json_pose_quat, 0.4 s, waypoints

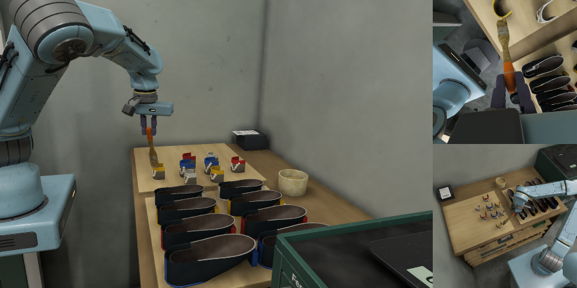R 413 49 205, 0 10 -100, 95 -32 -3, 16. Camera 357 -820 416, 29 92 -28, 96 -29 3
{"arm": {"position": [0.413, 0.049, 0.205], "rotation": [0.039, -0.813, -0.581, -0.030], "gripper": 0.016}}

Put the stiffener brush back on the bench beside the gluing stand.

{"arm": {"position": [0.409, 0.041, 0.226], "rotation": [0.041, -0.819, -0.572, -0.030], "gripper": 0.000}}
